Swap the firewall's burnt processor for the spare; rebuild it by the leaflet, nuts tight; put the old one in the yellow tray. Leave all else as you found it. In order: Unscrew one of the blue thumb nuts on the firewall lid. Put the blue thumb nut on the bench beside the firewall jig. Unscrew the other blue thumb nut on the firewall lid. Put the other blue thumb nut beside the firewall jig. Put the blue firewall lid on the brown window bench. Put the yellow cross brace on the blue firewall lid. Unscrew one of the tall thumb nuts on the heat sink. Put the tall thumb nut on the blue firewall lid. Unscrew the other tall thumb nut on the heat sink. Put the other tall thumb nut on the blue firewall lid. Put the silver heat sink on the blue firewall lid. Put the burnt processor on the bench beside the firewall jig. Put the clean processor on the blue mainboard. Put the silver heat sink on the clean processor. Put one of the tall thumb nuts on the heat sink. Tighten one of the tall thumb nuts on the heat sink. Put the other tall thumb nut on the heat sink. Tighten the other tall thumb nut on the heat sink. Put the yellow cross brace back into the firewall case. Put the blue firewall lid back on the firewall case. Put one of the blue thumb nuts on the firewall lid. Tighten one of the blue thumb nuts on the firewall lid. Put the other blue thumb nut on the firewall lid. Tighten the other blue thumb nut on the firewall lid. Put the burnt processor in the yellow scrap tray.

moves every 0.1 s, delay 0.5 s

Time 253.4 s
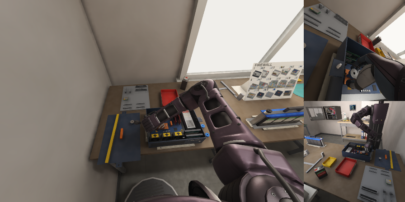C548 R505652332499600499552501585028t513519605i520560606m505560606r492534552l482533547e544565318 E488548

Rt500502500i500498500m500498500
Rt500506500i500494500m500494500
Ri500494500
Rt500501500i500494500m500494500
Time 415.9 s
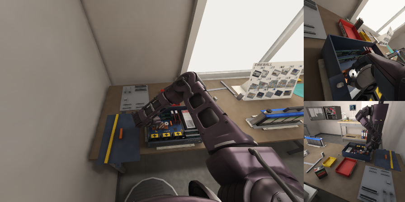C548 R504652332500600500578500563018t512524604i520555605m505554605r492535548l482535543e534562318 E488548

R500500498500452500500e531494501
R500500498500452500500m500502500r500499502l500500501e549510497
R499500499500451500500r500499504e559517492
R500499499500451500500t501499500i500501500l501499504e560515487
R500500499500451501500m501501500r500500503l500500503e557514483
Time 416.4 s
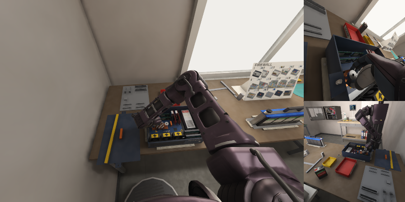C548 R504652333500600500557500582024t512520604i520558605m505557605r492535548l482534544e538558319 E488548

R499499499500451501500r500500503l500500503e550512481
R500500499500451500500r500500502e537506484
R500499501501462501500r500500502e522500490
R499498501500481502500l500500501
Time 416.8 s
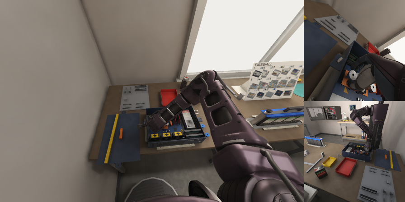C548 R504651332501600499490501600027t512520604i520559605m505559605r492534551l482534545e559563316 E488548

hold
R499500500500500500500
Rl501499501
hold
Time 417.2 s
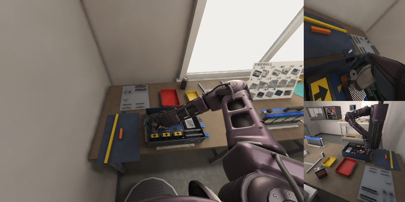C548 R504651332501600500429501570028t513519604i520560605m506560605r492534554l482533549e573565310 E488548

Rt500504500i500496500m500495500
hold
Rt500504500i500496500m500495500
Rt500501500i500496500m500495500
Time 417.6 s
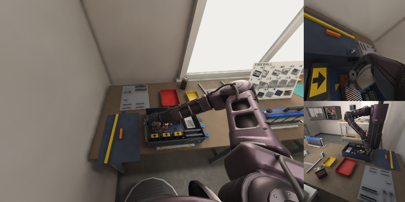C548 R504651332500600500422500563028t513519604i520560605m506560605r492534555l482533549e574564310 E488548

R499499499500501500500t500498500i500498500m500499500
Rt500504499m500498499
R499500498500511500500t501510498i499497499m499496498r500500498l500500498
R499500498500529500500t501514497i499494498m499494497
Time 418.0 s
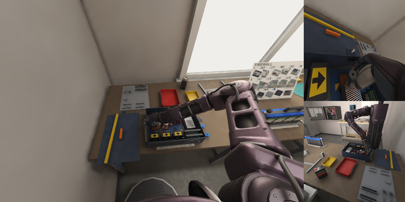C548 R504651333500600500422500563021t513522604i520556605m506555606r492534555l482532550e574564310 E488548

R499500499500543500500m500494497r500500497l501500498
R499500499500549500500t503513496i499494498m500494497l501501498e485527500
R499500499500547499500m500494498r500500498
R499500499501543499500r500500498l500500498e473514507
R497500498500541500500r500500498l500500498e458490518
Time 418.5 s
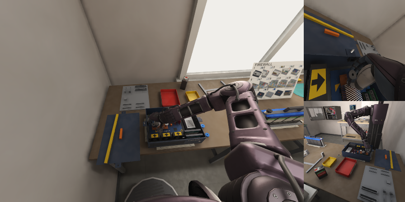C548 R504651332500600500430500572019t512523604i520555605m505554605r492534554l482532549e575569309 E488548

R497500498500543500500e437462527
R499499500500547499500t503511497i499493498r500500498l500500498e427454523
R500499500501549498500e433465512
R499499500501546499500e449482503
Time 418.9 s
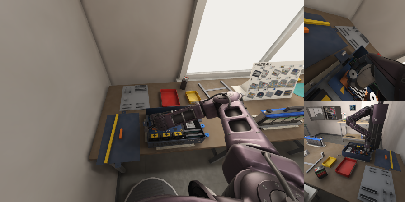C548 R504651332500600499489501599018t512524604i520555605m505554605r492534552l483533547e567578310 E488548

R499499500500530499500r500501498l500501499
hold
R499499500500503500500
hold
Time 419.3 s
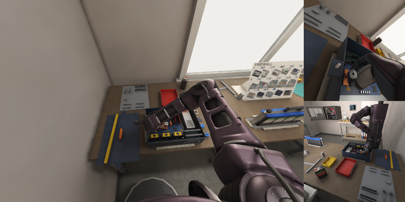C548 R504652332499600499551501586018t512524604i520555605m505554605r492534549l482533544e541563318 E488548

Rt503512497r499501499l500501500
Rt502509498i499495499m500495498
Rt501503499i500498499m500498499r501500500
R499499500500496500500t500499500i500501500m500501500r501499500l500499500
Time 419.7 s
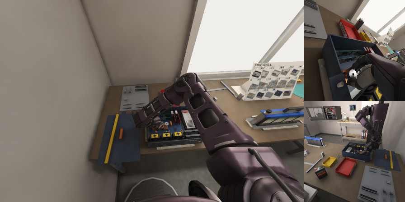C548 R504652332500600499577500563018t512524604i520555605m505554605r492535548l482534543e535563318 E488548

R499499500500480500500t500497500i500503500m500503500e502491501
R499499500500462500500i500503500m500503500
R500500499500453500500i500502500
R500500498500451500500e539503499
R500500497500451500500e557513495
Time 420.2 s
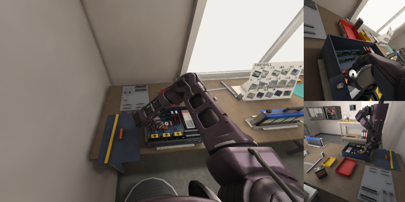C548 R504652332500600500577500564020t512522604i520555605m505554605r492535547l482535543e535562318 E488548

R500500498500452501500m500502500r500500501l500500501e563518489
R500499499500451501500i500501500r499500503l501499502e561516484
R500499500500451500500r499499503l501499504e553512482
R500500500501451500500t500499500r500499505e541509483
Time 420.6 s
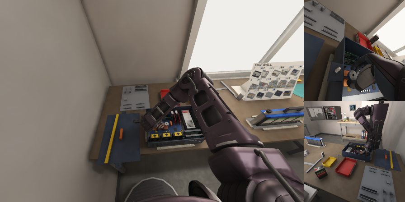C548 R504652332500600499525501597025t512520604i520558605m505557605r492535547l482534543e544559319 E488548

R500500500501455501500e529503487
R500499500500472501500r500500503l500500501e515500493
R499498501500489501500l500500501
Rr500500502l500500501
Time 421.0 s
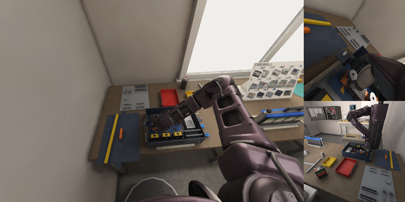C548 R504651332501600499456501590026t512520604i520559605m505559605r492534550l482533545e567564313 E488548

Rl500500501
Rt501504500i500497500m500495500l500500502
R499500499
R499500499500501500500i500496500m500495500
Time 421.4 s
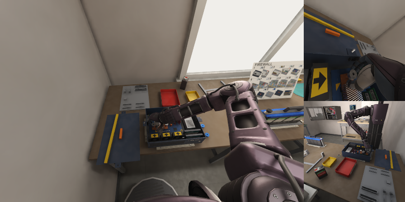C548 R504651332500600500422500563027t512519604i520559605m505559605r492534554l482533547e574565310 E488548

Rt500498500i500496500m500501500
Ri500498500m500501500
Rt501505499m500497499
R500500499500504500500t501510498i499497499m500494498r500500498l500500498
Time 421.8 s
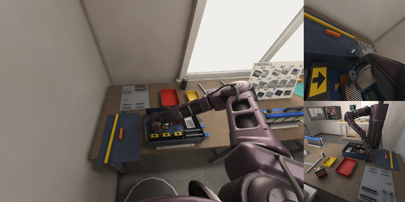C548 R504651332500600500422500563022t512522604i520557605m505556605r492533555l482533549e574565310 E488548

R499500498500520500500l501500498
R499500498500538500500i499496499r500500497e498523496
R499500499500547500500t502509498l501501498
R499500499500548500500t502510498i499495499m500494498r500500498
R499500499500546500500t503512497i499494498r500500498l500500498e476521504
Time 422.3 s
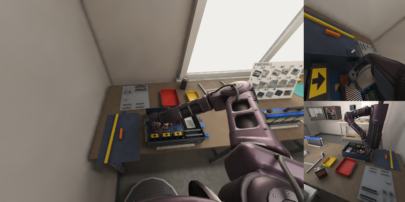C548 R504651332500600500423500564021t513522604i520555605m505555605r492533555l482533550e574565309 E488548

R498500498500543499500r500500498l500500498e465503513
R497501498500543499500m499494498r499500498e441471526
R498500499500546499500r499500498l500500498e427454527
R499499500501549499500m500492497r500501498e431461516
